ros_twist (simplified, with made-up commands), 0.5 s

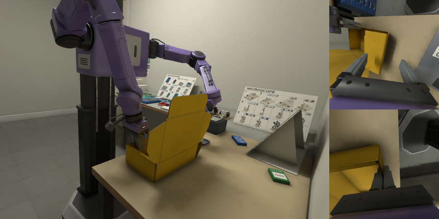R 405 -145 794, 2 26 -97, -100 10 0, 7. L 501 90 833, -7 -68 -73, 7 72 -69, 90. Base. Camera 829 -576 1106, -58 78 -25, 79 61 9

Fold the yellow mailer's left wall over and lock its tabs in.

right_twist: {linear: {x: 0.000, y: 0.000, z: 0.000}, angular: {x: 0.00, y: 0.00, z: 0.00}}
right_gripper: {position: 0.000}
left_twist: {linear: {x: 0.001, y: -0.004, z: -0.001}, angular: {x: -0.02, y: 0.00, z: 0.00}}
left_gripper: {position: 0.090}
cmd_vel: {linear: {x: 0.000, y: 0.000}, angular: {z: 0.000}}
